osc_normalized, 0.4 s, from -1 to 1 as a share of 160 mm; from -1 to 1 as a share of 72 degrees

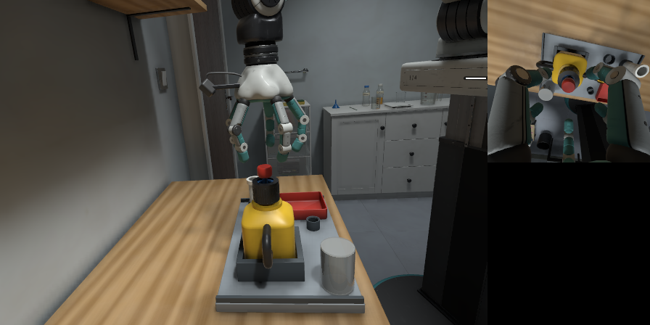R 664 166 274, 1 1 -100, -87 -49 -1, 97, tips 0 -56 147, 53 -17 146, 33 46 146, -33 46 147, -53 -17 146. Camera 803 677 415, -17 -94 -30, -97 21 -9

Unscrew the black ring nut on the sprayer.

[0.023, -0.009, -0.034, 0.000, 0.008, -0.016, -0.22, 0.000, 0.000, 0.000, 0.000, 0.000, 0.000, 0.000, 0.000, 0.000, 0.000, 0.000, 0.000, 0.000, 0.000, 0.000]
